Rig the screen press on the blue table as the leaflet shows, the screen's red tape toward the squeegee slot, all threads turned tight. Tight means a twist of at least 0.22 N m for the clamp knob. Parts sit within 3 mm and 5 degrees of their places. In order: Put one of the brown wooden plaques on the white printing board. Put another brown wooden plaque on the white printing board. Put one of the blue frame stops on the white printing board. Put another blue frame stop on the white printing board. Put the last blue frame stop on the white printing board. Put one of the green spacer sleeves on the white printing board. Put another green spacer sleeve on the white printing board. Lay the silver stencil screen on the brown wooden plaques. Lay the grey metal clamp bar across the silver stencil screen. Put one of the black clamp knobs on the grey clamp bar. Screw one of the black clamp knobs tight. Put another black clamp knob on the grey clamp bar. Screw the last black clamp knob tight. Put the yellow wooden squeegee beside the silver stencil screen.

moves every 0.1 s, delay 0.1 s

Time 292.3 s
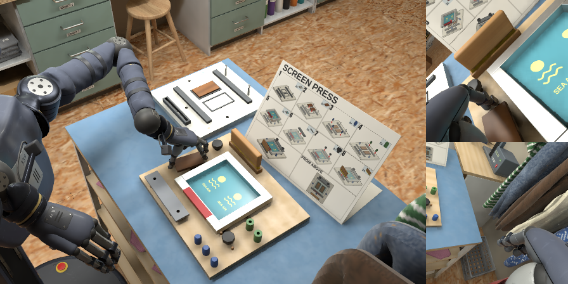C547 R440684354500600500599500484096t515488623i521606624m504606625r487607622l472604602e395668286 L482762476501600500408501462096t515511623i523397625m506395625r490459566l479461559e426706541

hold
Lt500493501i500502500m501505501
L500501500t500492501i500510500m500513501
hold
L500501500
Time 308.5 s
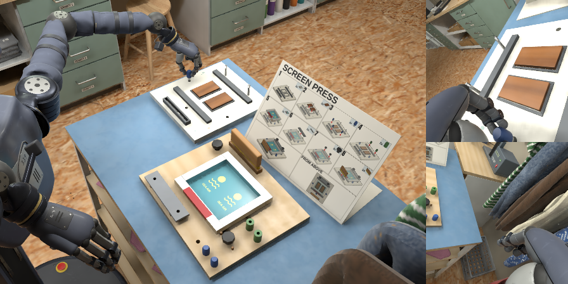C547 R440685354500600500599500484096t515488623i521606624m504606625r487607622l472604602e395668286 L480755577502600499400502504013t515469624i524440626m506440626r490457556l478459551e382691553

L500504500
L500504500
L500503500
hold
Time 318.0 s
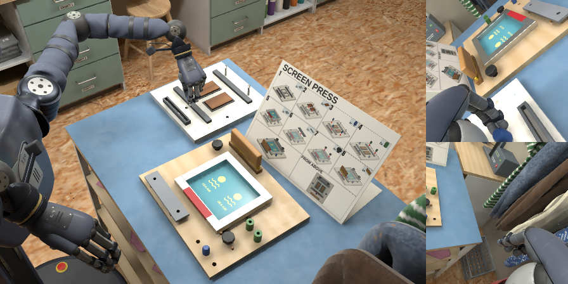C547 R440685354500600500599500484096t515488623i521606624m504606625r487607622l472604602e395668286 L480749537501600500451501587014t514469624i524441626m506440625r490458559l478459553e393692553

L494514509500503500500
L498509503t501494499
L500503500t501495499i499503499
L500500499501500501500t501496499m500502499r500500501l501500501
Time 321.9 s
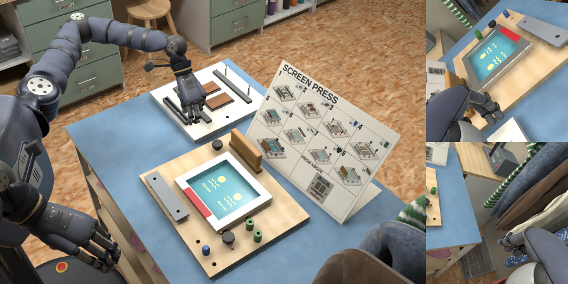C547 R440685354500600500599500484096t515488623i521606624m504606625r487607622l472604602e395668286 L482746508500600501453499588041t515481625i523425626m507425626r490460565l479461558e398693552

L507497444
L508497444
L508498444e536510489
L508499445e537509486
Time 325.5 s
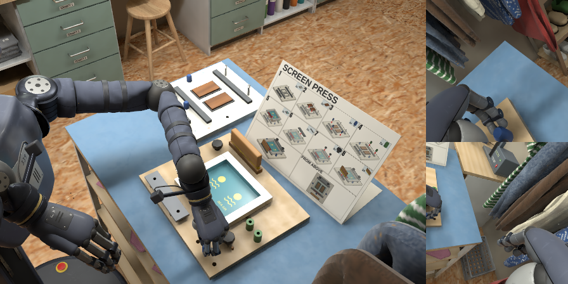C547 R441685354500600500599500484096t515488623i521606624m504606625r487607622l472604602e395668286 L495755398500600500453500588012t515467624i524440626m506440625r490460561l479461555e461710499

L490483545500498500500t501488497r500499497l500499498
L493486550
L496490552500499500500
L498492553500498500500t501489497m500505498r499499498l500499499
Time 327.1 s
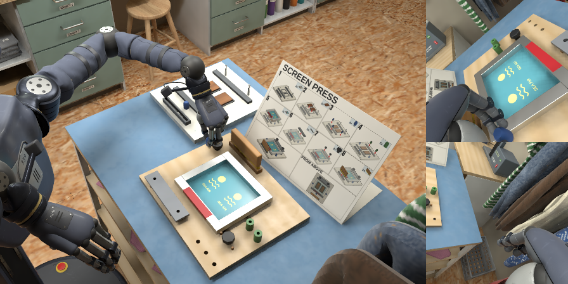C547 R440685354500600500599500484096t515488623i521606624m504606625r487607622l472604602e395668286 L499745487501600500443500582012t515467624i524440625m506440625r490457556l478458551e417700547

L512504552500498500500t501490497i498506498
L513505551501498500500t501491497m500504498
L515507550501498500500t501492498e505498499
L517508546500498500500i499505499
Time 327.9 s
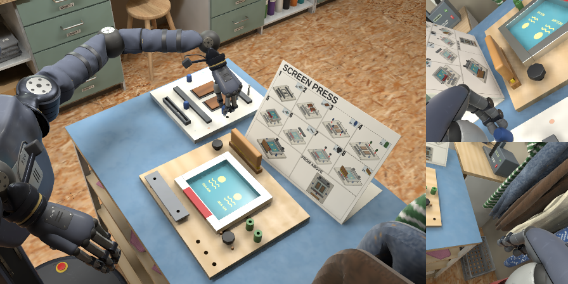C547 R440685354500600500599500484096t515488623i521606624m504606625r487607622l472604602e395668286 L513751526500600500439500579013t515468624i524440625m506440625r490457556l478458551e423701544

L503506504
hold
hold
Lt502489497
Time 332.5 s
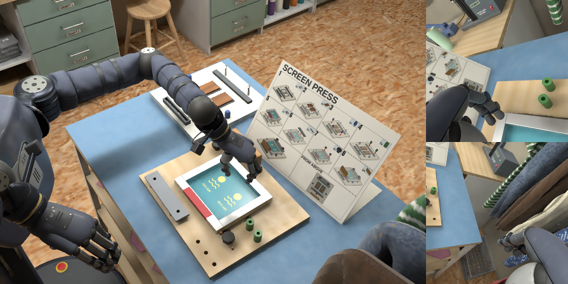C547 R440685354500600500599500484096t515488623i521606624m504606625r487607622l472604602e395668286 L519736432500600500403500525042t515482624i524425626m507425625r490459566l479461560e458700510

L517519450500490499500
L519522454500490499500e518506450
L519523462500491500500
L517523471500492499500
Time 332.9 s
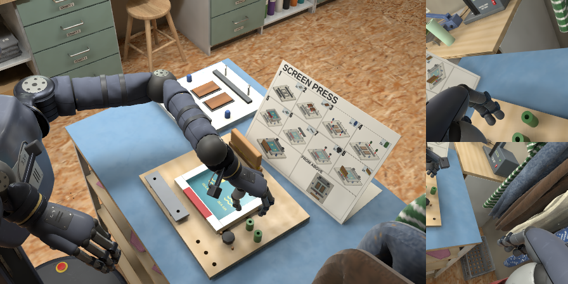C547 R440685354500600500599500484096t515488623i521606624m504606625r487607622l472604602e395668286 L527745412499600500401499510042t515482624i524425626m507425625r490459566l479461560e466702488

L513521482500494499500
L508516492500496499500
L504508498
hold
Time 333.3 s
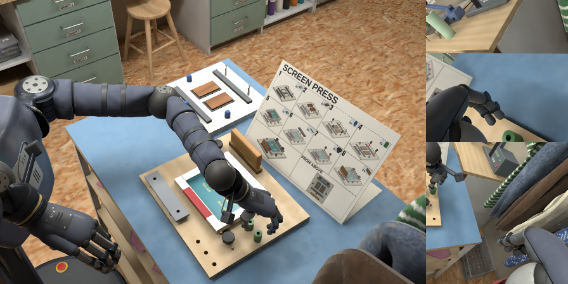C547 R440685354500600500599500484096t515488623i521606624m504606625r487607622l472604602e395668286 L531751407500600500400500504042t515482624i524425626m507425625r490459566l479461560e467705480

hold
hold
L500505501t500491500i500509500m500508500
L500509501t500488500i500513500m500511500
L500511501500499501500t500488500i500513500m500512500
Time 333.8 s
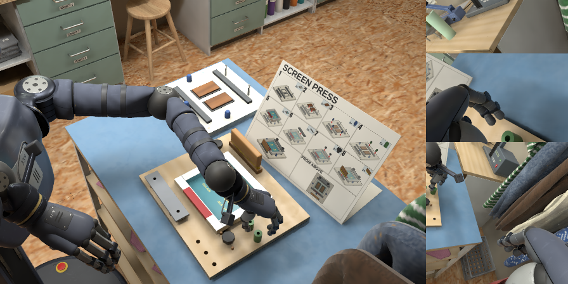C547 R440685354500600500599500484096t515488623i521606624m504606625r487607622l472604602e395668286 L531752407501600500400501504040t515481624i524426626m507426625r490459566l479461560e467706480

L500512501t500490500i500507500
L499512500t500496500i500504500m500505500
L499510500t501501499i500502499m499500500
L500506500t501497498i499505498m500501499r500500499l500499499
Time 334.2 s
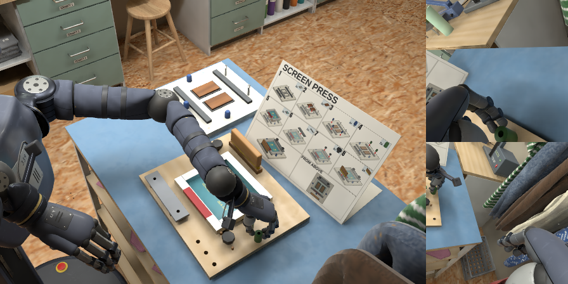C547 R440685354500600500599500484096t515488623i521606624m504606625r487607622l472604602e395668286 L531757407500600500400500503016t514469625i524438626m506438625r490459566l479461560e466709479

Lt502492497i499506498m500503498r500500497l500500497
Lt501490498l501500497
L500498500r500500497l501500497
L499490502r500500497l501499497
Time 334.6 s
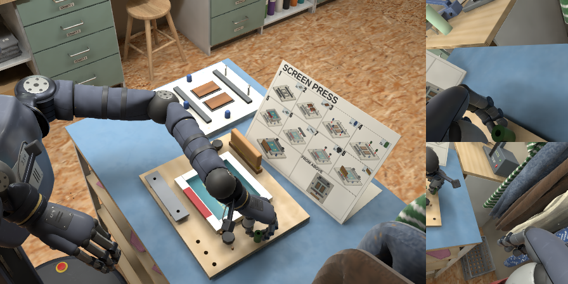C547 R440685354500600500599500484096t515488623i521606624m504606625r487607622l472604602e395668286 L531759407500600500400500503015t515469624i524439625m506440624r490459564l479461558e466709479

L499480506i499507498r500500497
L498469516500499500500t502494499i499506499m500502500r500500497l500500498e500482516
L497461526499498500500t501495499i499505499m500501500r500500497l500500498
L496459535499498500500
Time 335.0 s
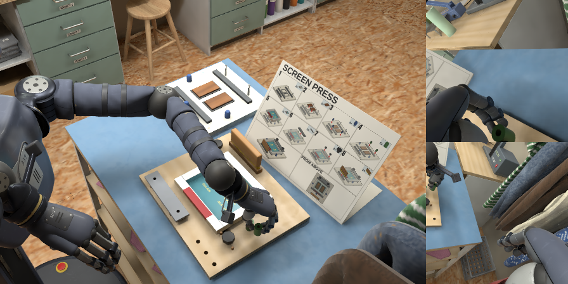C547 R441685354500600500599500484096t515488623i521606624m504606625r487607622l472604602e395668286 L530749412500600500400500502015t515469624i524439626m506439624r490460560l479460554e466703486

L496462541500498500500t502493498i499506498m500502499r500499498l500499498
L495467545501498500500t502492498r500499498
L495471548500497501500t502491497m500503499
L494474550500497501500t502490497i498507498m499504499r499499498l500499499e484486538
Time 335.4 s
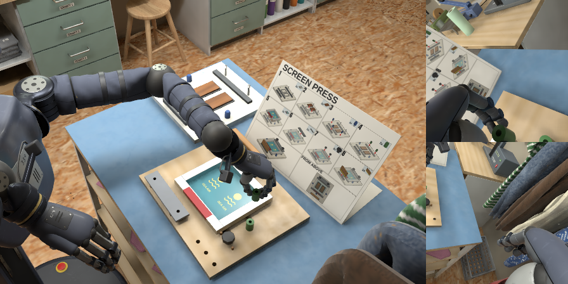C547 R440685354500600500599500484096t515488623i521606624m504606625r487607622l472604602e395668286 L529735428501600500400501499014t515469624i524439626m507440624r490459558l479460552e463698498

L494477551500497500500
L494480553500497500500
L494483554500497501500t501492498i499507498m500502499r500499499
L494485554500497501500t501494499m500501500r500499500
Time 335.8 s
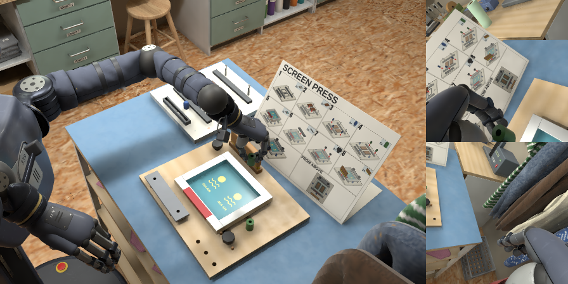C547 R440685354500600500599500484096t515488623i521606624m504606625r487607622l472604602e395668286 L527724450501600499400501495014t515468624i524439626m506441624r490458556l478459551e456694514

L494487555500497500500
L494489555501497500500i499506498r500500501l500500501e474497529
Re500499499 L494491555501497500500e473495527
L494493556500497501500
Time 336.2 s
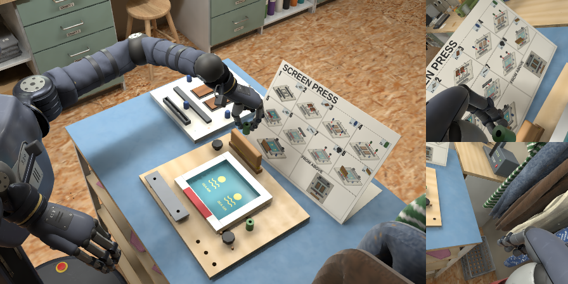C547 R440684354500600500599500484096t515488623i521606624m504606625r487607622l472604602e395668286 L524718477500600500401500490015t515469624i524440626m506440625r490458557l478459552e442692531

L494495556500497501500
L494497556500496500500
L493498556500496500500t501492498m500502499
L493500557500497500500
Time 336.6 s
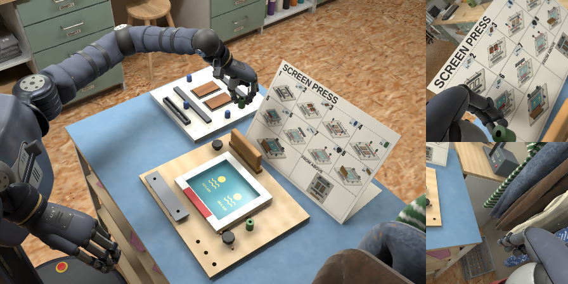C547 R440685354500600500599500484096t515488623i521606624m504606625r487607622l472604602e395668286 L522716498500600500401500485015t515469624i524440626m506440625r490458557l478459552e434693538

L494501556500497500500t501491498
L494503556501497500500r500499499l500500499
L494505556501497500500t502489497i499506498m500503498
L494507556500496499500t502490497i499507498
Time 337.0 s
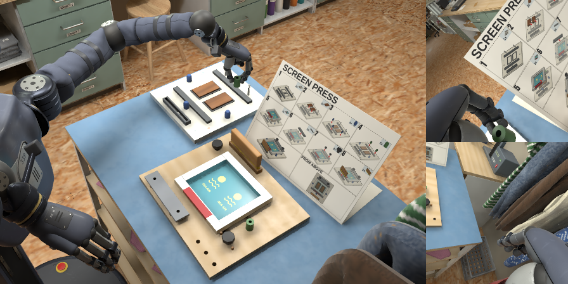C547 R440685354500600500599500484096t515488623i521606624m504606625r487607622l472604602e395668286 L520717526500600500402500480014t514469624i524440626m506441625r490457557l478458552e421694545

L494509556500496499500m500503499r500500499
L493512555500497500500
L494513554500497500500
L494516553501497500500
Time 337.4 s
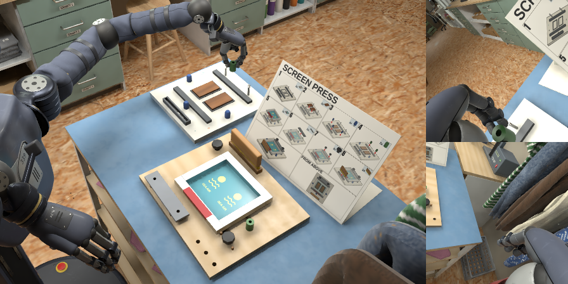C547 R440684354500600500599500484096t515488623i521606624m504606625r487607622l472604602e395668286 L517722551500600499403500475014t515469624i524439626m506441624r490457556l478459551e416694547

L494519552501498500500
L494524551501498500500
L495527547500497499500
L496529539
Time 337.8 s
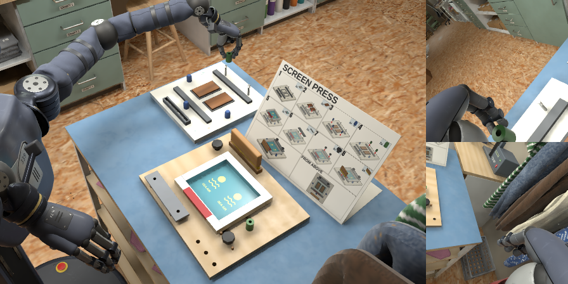C547 R440685354500600500599500484096t515488623i521606624m504606625r487607622l472604602e395668286 L515731573500600500404500472014t515469624i524439626m506441625r490457556l478459551e416696547

L497528531501498500500
L498523519
L499517509501499500500
L499509504t502492498
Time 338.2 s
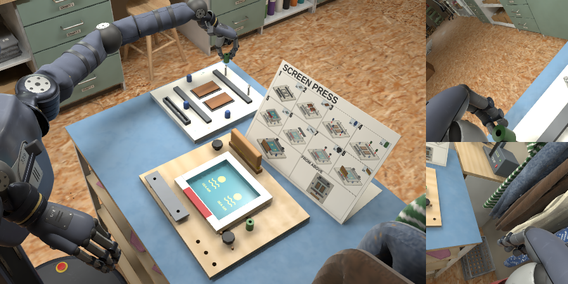C547 R440685354500600500599500484096t515488623i521606624m504606625r487607622l472604602e395668286 L514741584500600500405500470014t515469624i524439626m506441625r490457556l478459551e419698546

Lt501494499i498506499m500502499
Lr500500501l501500501
hold
L500500500i499505498m500501499
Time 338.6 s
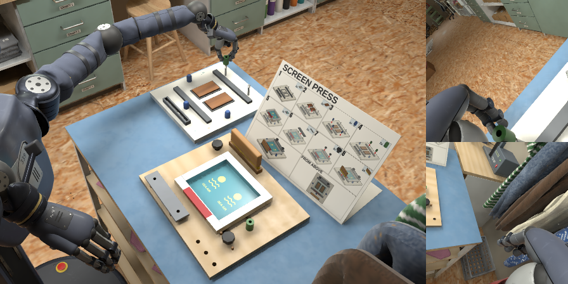C547 R440685354500600500599500484096t515488623i521606624m504606625r487607622l472604602e395668286 L514744585500600500405500469014t515470625i524440626m506441624r490457556l478459551e419698546

L500502501497500498500t501494498
L499505502496500497500r500501501l500500501
L499505502497500498500
L500503500t502493499
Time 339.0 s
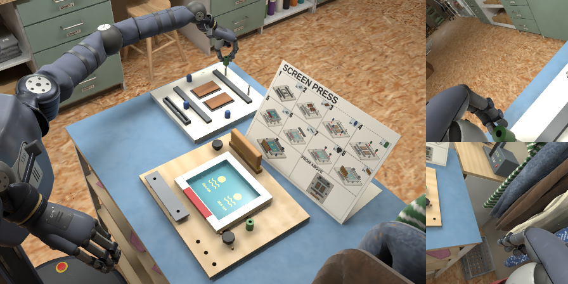C547 R440685354500600500599500484096t515488623i521606624m504606625r487607622l472604602e395668286 L514745586502600497405501469015t514470624i524440626m506441624r490457557l478459552e419699546

L500504499
L500505500
Lt501492498
hold
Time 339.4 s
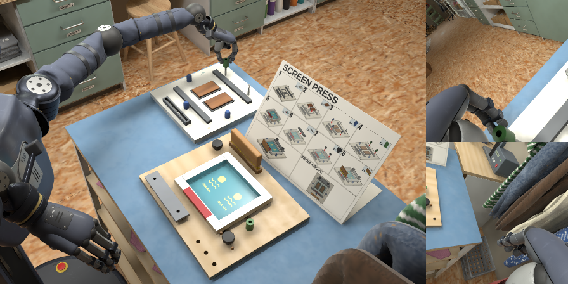C547 R440685354500600500599500484096t515488623i521606624m504606625r487607622l472604602e395668286 L514747586503600496405501469015t515470625i524440626m506441624r490458558l478459553e419699546

hold
L500508499
L500517499499499501500
L500522500
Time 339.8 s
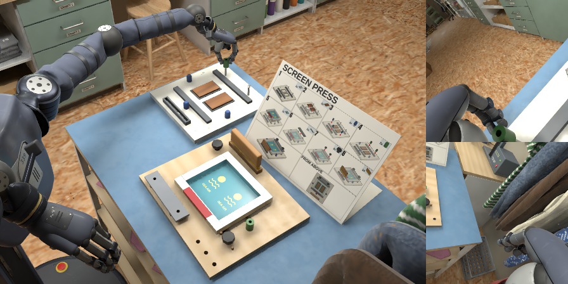C547 R440685354500600500599500484096t515488623i521606624m504606625r487607622l472604602e395668286 L514748586503600496405501469014t515469624i524439626m506440624r490458558l478459553e419700546

L501521500
L500516500
L499509500
L500504500
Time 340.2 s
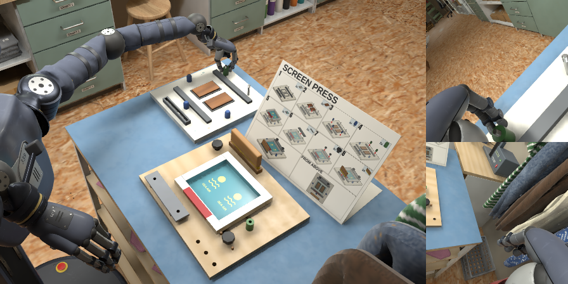C547 R440685354500600500599500484096t515488623i521606624m504606625r487607622l472604602e395668286 L514757586502600495405500469014t515469624i524439626m506440624r490458558l478459553e420702545

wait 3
Li499506498m500502500r500499499l501500499
Lt501494499i499505499l500500499
L500500500t500498500i500502500m500501500r500500499
Lt500501500i500499500m500499500r500501501l500500501
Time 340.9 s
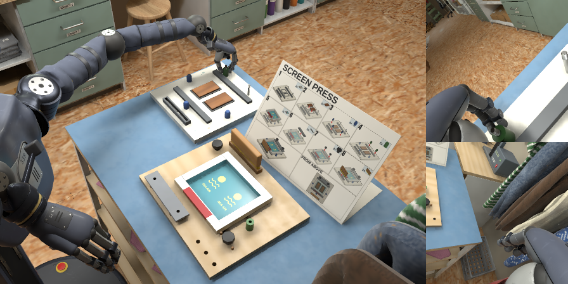C547 R440685354500600500599500484096t515488623i521606624m504606625r487607622l472604602e395668286 L514758586502600495405500469014t514469625i524439626m506441624r490457557l478459552e420703545

L500500500t500502500i500498500m500497500l500500501
L500498500t500503500i500496500m500496500
L500489500t500504500i500495500m500495500
L500480497t501511499i500487499m500487500r500501503l500500502
L501473485t501510500m500488501r500502503l501502505
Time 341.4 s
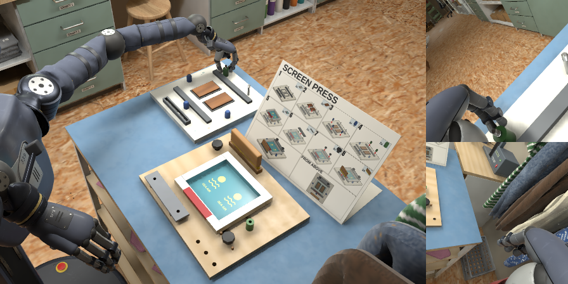C547 R440685354500600500599500484096t515488623i521606624m504606625r487607622l472604602e395668286 L514756586502600495405500469022t514473625i524435626m506437624r490458558l478459553e420702545

L502470470r500503504
L503472458r500502503l500501502
L503477452r500500502l500500502
L504482449r500500502
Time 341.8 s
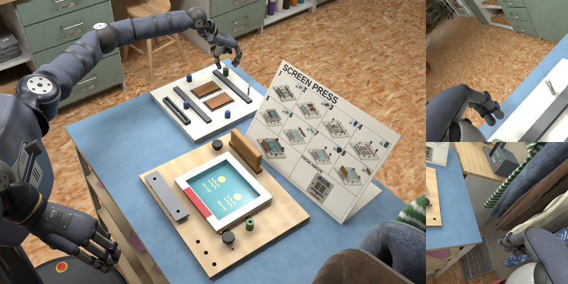C547 R440685354500600500599500484096t515488623i521606624m504606625r487607622l472604602e395668286 L515743572502600496405500468043t515483625i524424625m506425625r490461563l478460557e413697548

L505485448500500501500t500499500
L505488447r500500502l501500501
L505489446r500499501
L505491446500501500500
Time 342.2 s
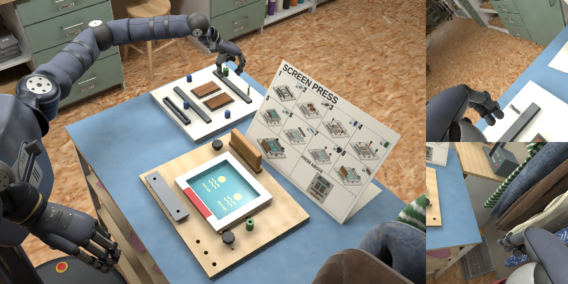C547 R440685354500600500599500484096t515488623i521606624m504606625r487607622l472604602e395668286 L516736549501600496405500468043t515482625i524424625m506425625r490461565l479460559e413697548

L505492446r500499501e512501496
L504494446e517500494
L504495445500500501500
L505497446501500501500
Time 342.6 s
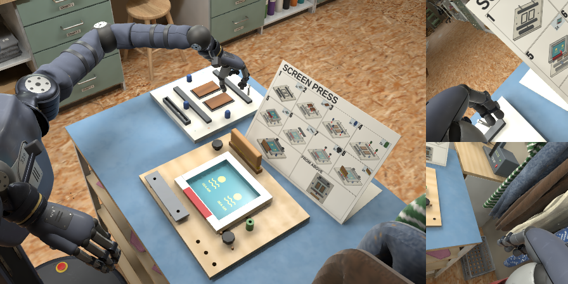C547 R440685354500600500599500484096t515488623i521606624m504606625r487607622l472604602e395668286 L518733525501600497405500469042t515482625i524424625m506425625r490460566l479460559e420698546

L505498446
L505499445
L505499445
L504500446e531503479
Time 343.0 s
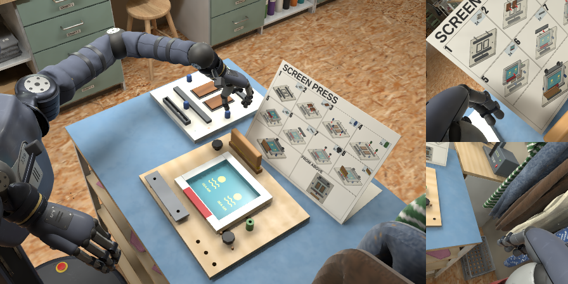C547 R440685354500600500599500484096t515488623i521606624m504606625r487607622l472604602e395668286 L520732501501600497405500469042t515482625i524424625m506425625r490460566l479460559e431700539

L504502446501500500500e530501478
L504503445
L505504445
L505505446
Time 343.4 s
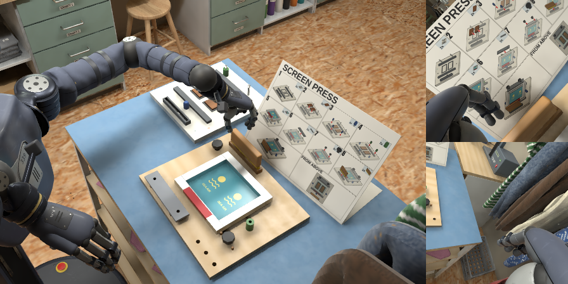C547 R440685354500600500599500484096t515488623i521606624m504606625r487607622l472604602e395668286 L521733481501600498405501469042t515482625i524424625m506425625r490460566l479460559e441701531

L504506447501501501500
L504508447
L504509446e526503461
L504511446e523501461
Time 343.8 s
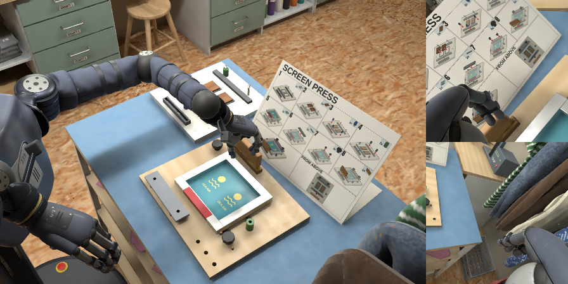C547 R440685354500600500599500484096t515488623i521606624m504606625r487607622l472604602e395668286 L523736457500600499405500469042t515482625i524424625m506425625r490460566l479460559e454704516

L504512447
L504516449
L504519452
L503521459501500500500
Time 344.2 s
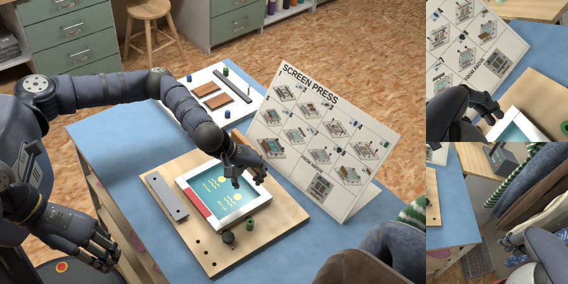C547 R440685354500600500599500484096t515488623i521606624m504606625r487607622l472604602e395668286 L524742431500600499405500469042t515482625i524424625m506425625r490460566l479460559e464707493

L503520467
L502517478
L501514488
L500508496
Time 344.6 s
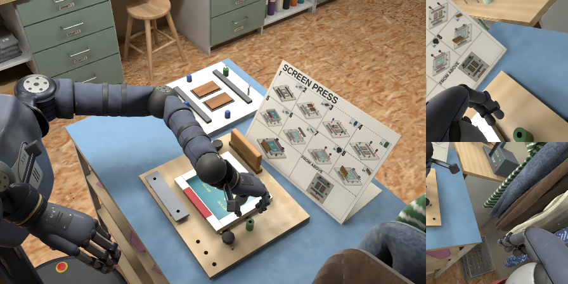C547 R440685354500600500599500484096t515488623i521606624m504606625r487607622l472604602e395668286 L525751419500600500405500469042t515482625i524424625m506425625r490460566l479460559e465711483

hold
L500500500
hold
Lt500495500i500504500m500504500
L500503499t500487500i500512500m500512500
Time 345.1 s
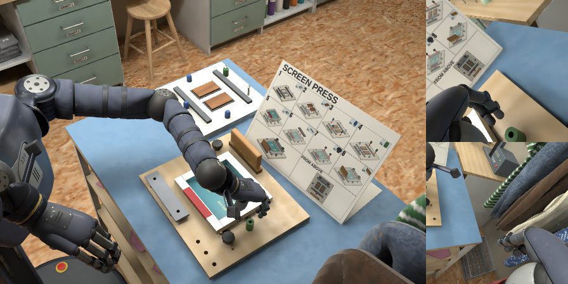C547 R440685354500600500599500484096t515488623i521606624m504606625r487607622l472604602e395668286 L525752418500600500405500469042t515482625i524424625m506425625r490460566l479460559e465711483

L501508497t500487500m500512500
L502511496t500489500i500512500m500511500
L502512497t500496499i500501500m500502499e500502497
L501511498t500492497i499503499m500504498r500500498l500500498
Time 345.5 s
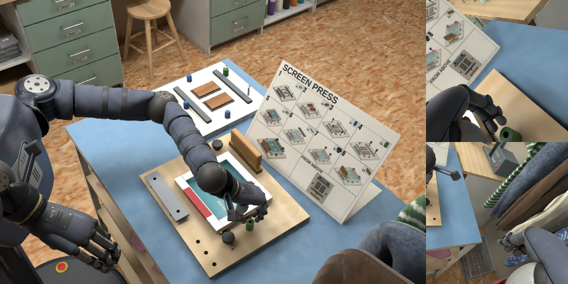C547 R440685354500600500599500484096t515488623i521606624m504606625r487607622l472604602e395668286 L526755417500600500405500469016t515469625i524437625m506438625r490460566l479460559e465712482

L500510499t501491497i499503499r500500497
Li499505499m500504499l500500497
L500504500t501492498i499505499r500500497
Lr500500497l501500498
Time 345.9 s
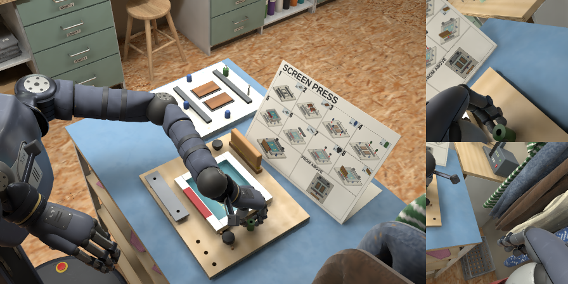C547 R440684354500600500599500484096t515488623i521606624m504606625r487607622l472604602e395668286 L526758416500600500405500469014t515467624i524437625m506439624r491460563l479460556e465713481

L500502501l501499498
L498495503r500500497l500499498
L496486506
L493475517r500500497l500500498
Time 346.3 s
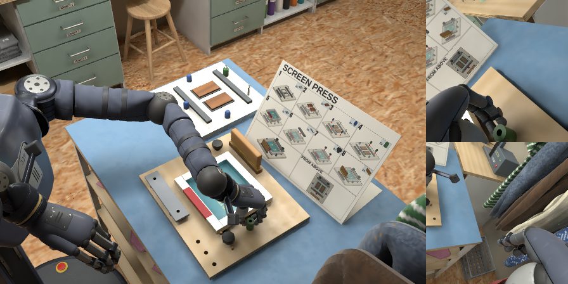C547 R441685354500600500599500484096t515488623i521606624m504606625r487607622l472604602e395668286 L525755417500600500405500469014t515467624i523437625m506438625r491460560l479459554e465712483

L490470529
L489470538t500492498r499499498l500499498
L490473544e489487541
L492478548e486487542
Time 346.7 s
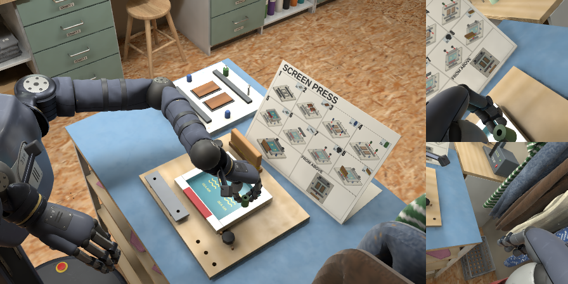C547 R440684354500600500599500484096t515488623i521606624m504606625r487607622l472604602e395668286 L521743433501600500405500469014t515467624i523437625m506438625r490459557l478459552e462707498

L494481550m500504499r500499499l500500499e483490541
L496483551e480492540
L497486552e478492538
L498489552r500498499e476493536
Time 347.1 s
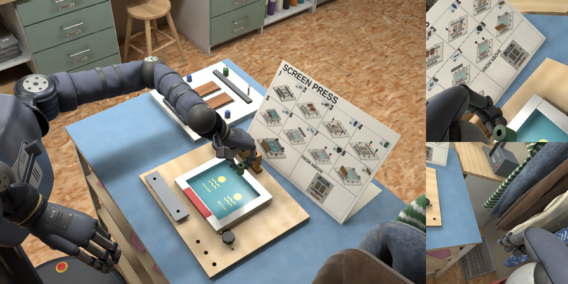C547 R440685354500600500599500484096t515488623i521606624m504606625r487607622l472604602e395668286 L520736452500600500405500469014t515467624i523437625m506438625r490459556l478459551e456704512

L499490553e474495534
L499492553e473496531
L500494553e472496529
L501495553e473493526
